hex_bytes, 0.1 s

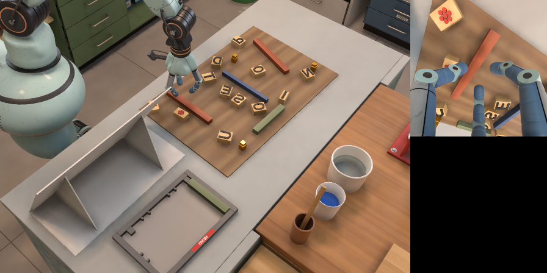R -64 1042 1007, 0 100 -1, 68 1 74, 40, tips 0 -28 147, 24 14 147, -24 15 147. Base. Camera 1116, 1 79 62, 100 -1 0

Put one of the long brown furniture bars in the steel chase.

7ED807853800800800B74800800800800800800800800800800800800
